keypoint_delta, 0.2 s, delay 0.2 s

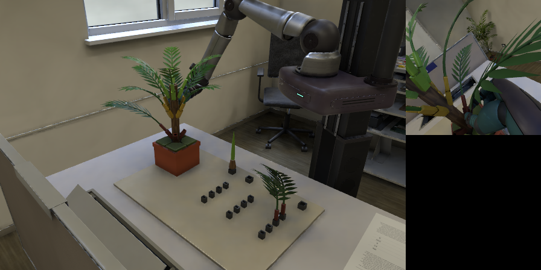R -111 468 1132, 9 35 -93, -100 5 -7, 1, tips 16 35 124, 16 57 125, 7 45 62, -10 43 56, -22 42 51. Base. Camera 673, 0 45 89, 100 1 0

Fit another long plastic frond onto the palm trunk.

R506504496486503500495500501t500511497i502488496m500499501r500499500l500500500 B500500500
